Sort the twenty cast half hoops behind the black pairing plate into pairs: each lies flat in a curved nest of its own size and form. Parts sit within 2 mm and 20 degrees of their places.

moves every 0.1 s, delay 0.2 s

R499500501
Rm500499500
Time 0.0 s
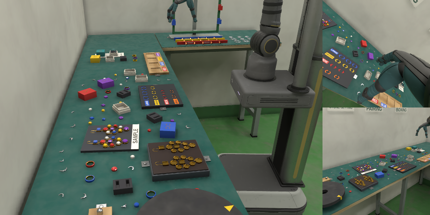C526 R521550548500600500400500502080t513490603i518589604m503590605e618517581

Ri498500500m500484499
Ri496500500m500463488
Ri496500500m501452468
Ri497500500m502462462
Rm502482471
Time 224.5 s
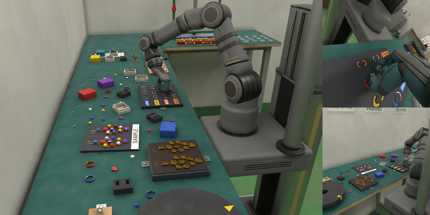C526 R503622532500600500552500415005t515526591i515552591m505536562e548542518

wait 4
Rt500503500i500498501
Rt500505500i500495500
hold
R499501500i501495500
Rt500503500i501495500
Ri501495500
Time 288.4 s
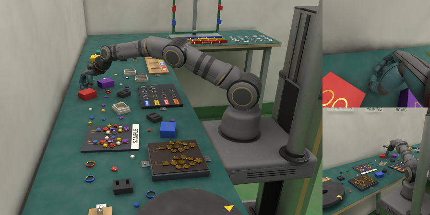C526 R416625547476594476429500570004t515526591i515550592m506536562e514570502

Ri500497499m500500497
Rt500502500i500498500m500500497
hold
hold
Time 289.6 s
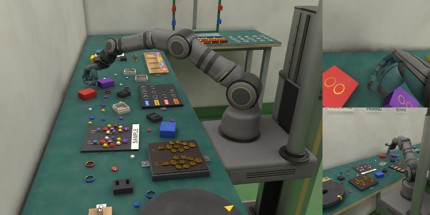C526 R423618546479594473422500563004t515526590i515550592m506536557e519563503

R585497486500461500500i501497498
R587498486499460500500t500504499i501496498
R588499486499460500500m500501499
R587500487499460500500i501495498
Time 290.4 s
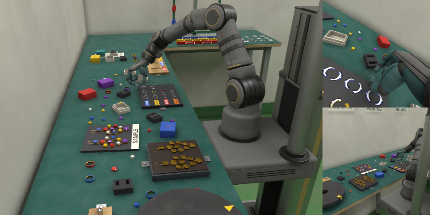C526 R477617538504594467401499487005t515526591i516549592m506537555e550542510

R525510496499488499500
R512506498t500504498i500496498
Rt500503498i500497498
Rm500499501
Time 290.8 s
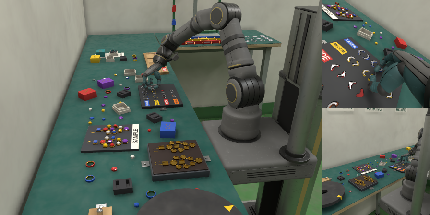C526 R490621536511594468406500465005t515526591i516549592m506538555e554541511

Rm500499502
hold
R499500500500498500500
R499501501500494500500
R498502501500492500500
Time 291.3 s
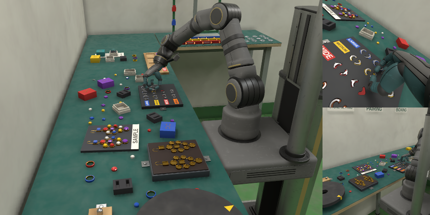C526 R491621536512594468407500464004t515526591i515549592m506537556e554542511

R499503500500492500500
R499502500500494500500
R499502500
R499502500
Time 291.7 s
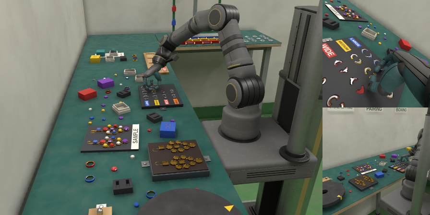C526 R491622537514594469409500458004t515526590i515549592m506536557e553543513

hold
hold
hold
Rt500503499i500498499
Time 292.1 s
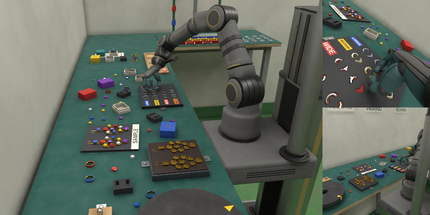C526 R491622537515594469411500455004t515526590i515549592m506536557e552544514

Rt500501500i500499500
Rt500499500i500501500
Rt500498500
Rt500497500i500503500
Rt499496500i499506500m500500502
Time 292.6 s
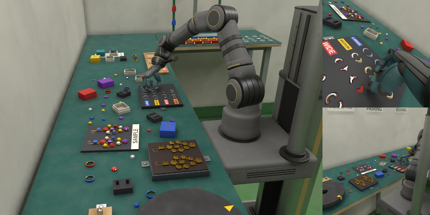C526 R491622537515594469411500455004t515526591i515549592m506537557e552544514

Rt499498500m500500504
Rt500499500
Ri500502500
Ri500502500
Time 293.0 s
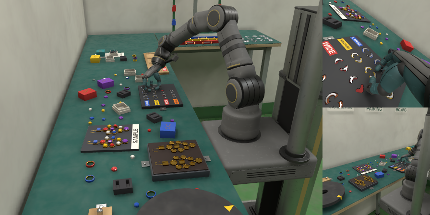C526 R491622537515594469411500455010t514522590i515554592m506536558e552544514

hold
Ri500501500
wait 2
R500497500t500502500i500499500m499500502
R500493500t500503499i500497499m500500501
R500485500t500504499i500496499m500500498
R499479500
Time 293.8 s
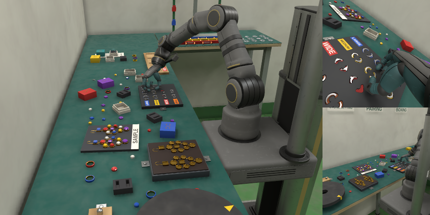C526 R491622537515594469411500455011t515523590i514556592m505536561e552544514

R499477500t500501500i500500501m500500501
R499479499i500499500m500500502
R500485500t500499501i500499501m500500503
Rt500499500i500498499
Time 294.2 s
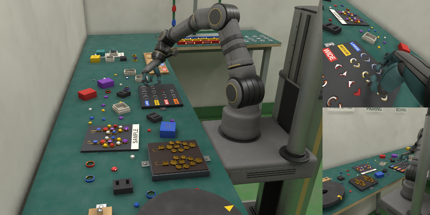C526 R491616537515594470410500455006t515526590i515554591m506536560e553542512

R500497500t500502499i501496499m500500499
Rt500501500i500499500m499500500
Ri500501501
Rm500500501
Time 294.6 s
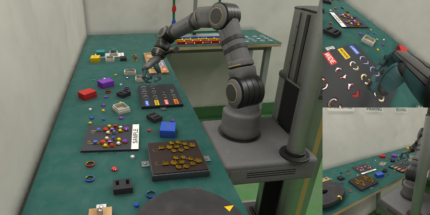C526 R491613537515594469410500455005t515526590i515551591m506536562e553541510

B500498500
B500494500
B500487500
B500480500
B500473500
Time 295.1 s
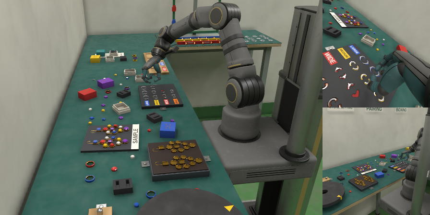C526 R491613537515594470411500455005t515527590i515553592m505536562e553541511

B500466501
B500459501
B500453501
B500448501
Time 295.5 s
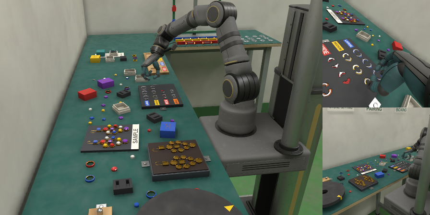C526 R489613547515594470411500455005t515527590i515553592m505536562e552541522

B500443501
B500438501
B500434501
B500431501
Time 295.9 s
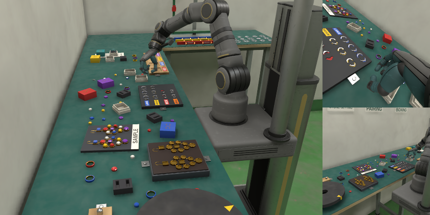C526 R486613568515594470411500455005t515527590i515553592m505536562e549541542

B500428501
B500426501
B500424501
B500423501
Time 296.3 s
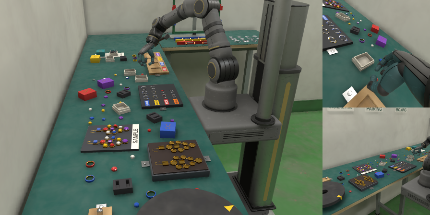C526 R482613596515594470411500455005t515527590i515553592m505536562e545541570

B500423501
B500423501
B500425501
B500426501
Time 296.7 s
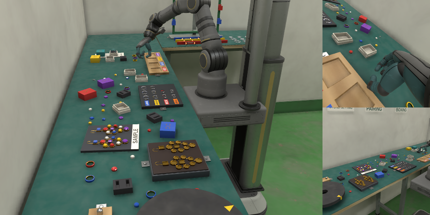C526 R477613627516594470411500455005t515527590i515553592m505536562e540541601

B500429501
B500432501
B500436501
B500440501
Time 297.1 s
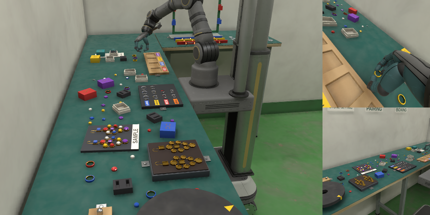C526 R473613657516594470411500454005t515527590i515553592m505536562e536541631

B500445501
B500451500
B500457500
B500463500
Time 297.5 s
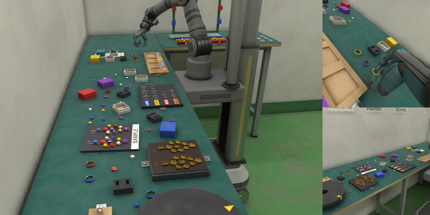C526 R469613681516594470411500454005t515527590i515553592m505536562e532541656

B500469501
B500476501
B500483500
B500490500
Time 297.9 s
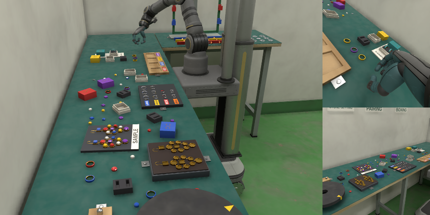C526 R466613697516594470411500454005t515527590i515553592m505536562e530541672

hold
hold
hold
hold
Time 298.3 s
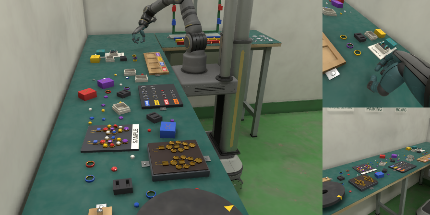C526 R466613702516594470411500454005t515527590i515553592m505536562e529541677

hold
R496500491501499500500
R492500481501497501500
R485499464502494501500
R480500449503491502500
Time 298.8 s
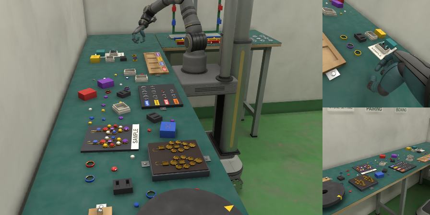C526 R466613701516594470411500454005t515527590i515553592m505536562e529541676

R474499434505489503500
R470499423505488503500
R469499418505487504500
R468500416505487504500
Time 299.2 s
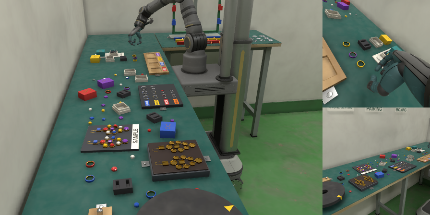C526 R460613687516595474416500446005t515527590i515553592m505536562e528538670

R468500416505486505500
R468500416505486505500
R468500416505486505500
R468499416504487505500
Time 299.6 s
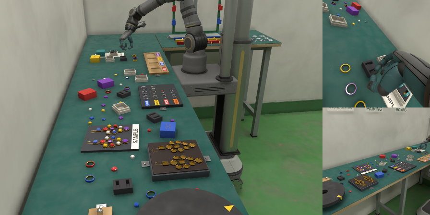C526 R450613660515597483424500434005t515527590i515553592m505536562e526536662

R468499415504487505500
R468499416504487505500
R468499416504486506500
R468500416503486506500
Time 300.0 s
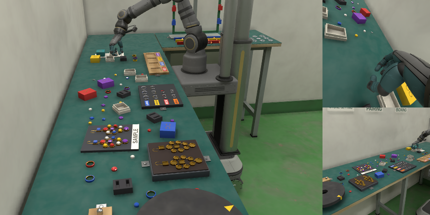C526 R439613633513599490436501424005t515527590i515553592m505536562e520537658

R468504416503486507500
R468509417503487506500
R470516423503488506500
R473521431502489506500
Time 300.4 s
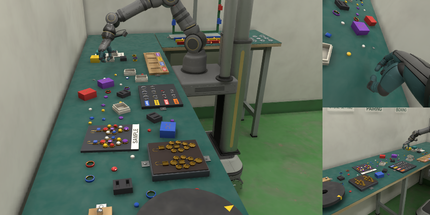C526 R429613606508600496449501414005t515527590i515553592m505536562e508542652

R478522446501491505500
R484518461501494504500
R490511478
hold
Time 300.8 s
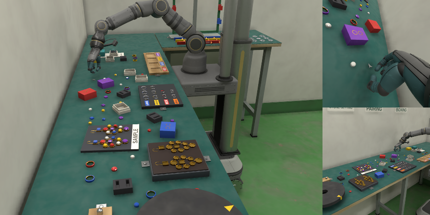C526 R420619582502600500460501408005t515527590i515553592m505536562e495553641

hold
hold
R500500501
hold
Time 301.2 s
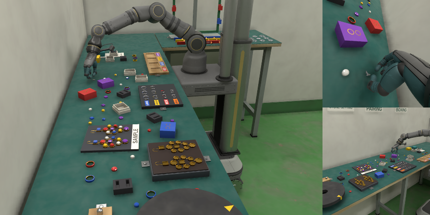C526 R418622576500600500463500407005t515527590i515553592m505536562e492558637

R501501501500499500500
R502502501
R504503500
R505504500499499500500
R505505500
R504505501
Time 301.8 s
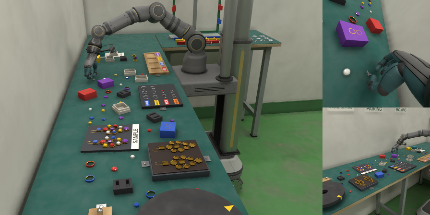C526 R418622576500600500463500407005t515527590i515553592m505536562e492557638

R503505500500499500500
R501505500
R500505500
R500506501
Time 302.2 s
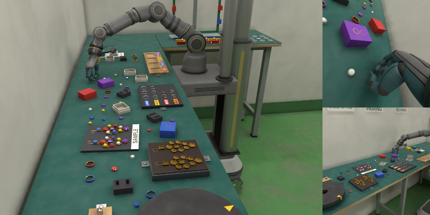C526 R420624576500600500464500407005t515527590i515553592m505536562e492557639

R500505501
R500499501
hold
hold
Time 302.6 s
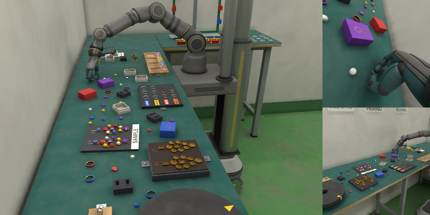C526 R420626576500600500465500406005t515527590i515553591m505536562e492558639

hold
R500500500
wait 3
Ri500499500
Rt500505500i500495500
hold
Ri501495500
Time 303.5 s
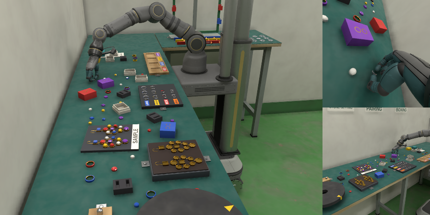C526 R420625576500600500465500406005t515527590i515552592m505536562e492558638

Rt500503500i501495500
Rt500502500i501495500
Rt500499500i500499500
Rt500501498i500498498m500500498
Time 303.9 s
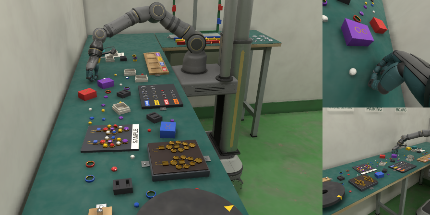C526 R420625576500600500465500406000t515531590i516547592m505536562e492558638

R500501501t500502498i500498497m500500497
Rt501504498i501496498
Rm500500497
Rm500500497
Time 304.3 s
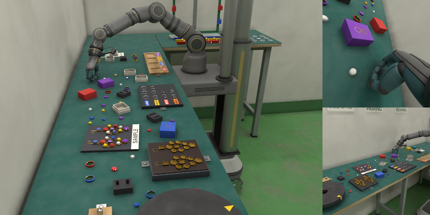C526 R420625576500600500465500406000t515531590i516546591m505536561e492558638

Ri500497499
Rm500500497
hold
R500499500
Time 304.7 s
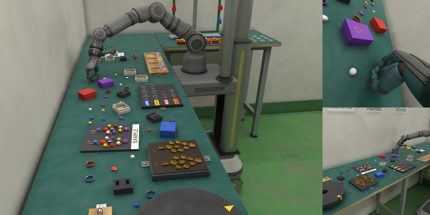C526 R420625576500600500465500406000t515531590i516545591m506536557e492558638

R500495500
R501489500m500501499
R508480497500498500500
R519475492500497500500
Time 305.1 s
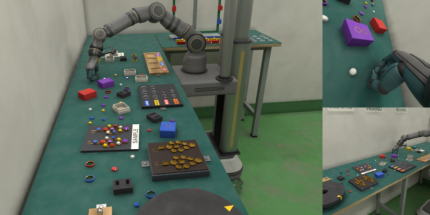C526 R420625576500600500465500406000t515531590i516545591m506536555e492558638

R535475484500494500500
R550480477500491500500
R563487471500488500500
R572493467500487500500
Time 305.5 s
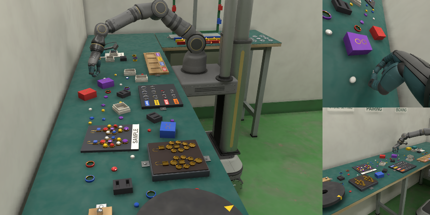C526 R425618574500600500468500405000t515531590i516545591m506537555e496553638

R578498464500486499500
R580500464500485499500
R580500464500485499500
R579500464500485500500
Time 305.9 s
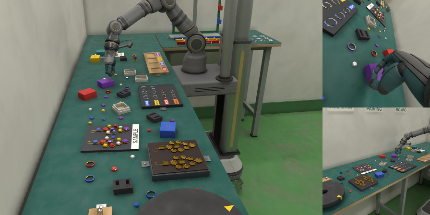C526 R446615563499600500481500402000t515531590i516545591m506537555e505544638

R579499464500485500500
R578501464500486500500
R573506467500487499500
R565511470500488499500
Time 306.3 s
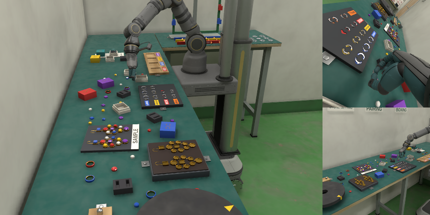C526 R473615551499600500498500400000t515531590i516545591m506537555e514539636

R551515477500490499500
R536515484499493500500
R521511491
hold
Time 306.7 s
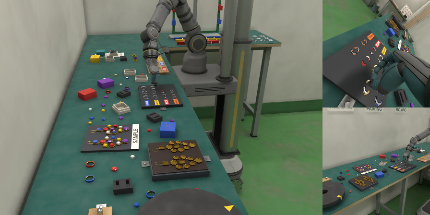C526 R495618541500600500511500401000t515531590i516545591m506537555e517537632

R502502499
hold
hold
hold
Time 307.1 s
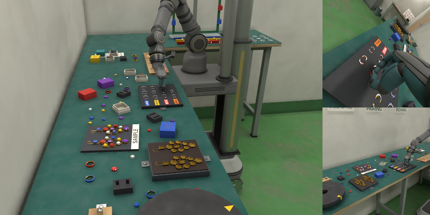C526 R500621539499600500515500401000t515531590i516545591m506537555e517538630

hold
hold
R499498502
hold
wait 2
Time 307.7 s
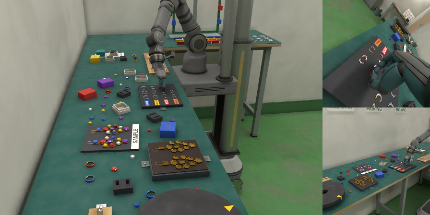C526 R500621539500600499515500401000t515531590i516545591m506537555e517538630

hold
R500500500
R500501500501501499500
hold
R500502501
hold
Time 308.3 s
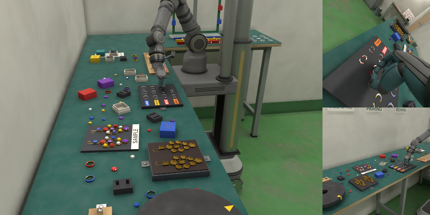C526 R500621539500600500514500401000t515531590i516545591m506537555e517538630

hold
hold
Ri500498499
Rt500502499i500499500
Rt500499500i500501500
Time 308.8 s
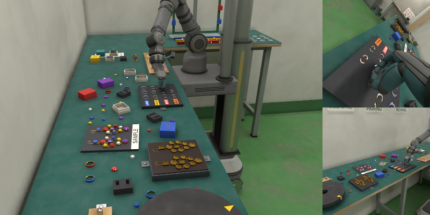C526 R500622539500600500514500401000t515531590i516545591m506537555e517538630

hold
Rt500498500i500502500
Rt500497500i500503500
Rt500496500i499506500m500499503
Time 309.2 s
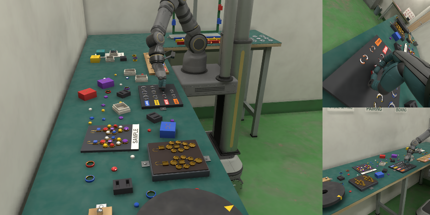C526 R500622539500600500514500401000t515530590i516546591m506537555e517538630

Rt500497500m500500505
Rm500499506
Rm500500505
Ri500501500
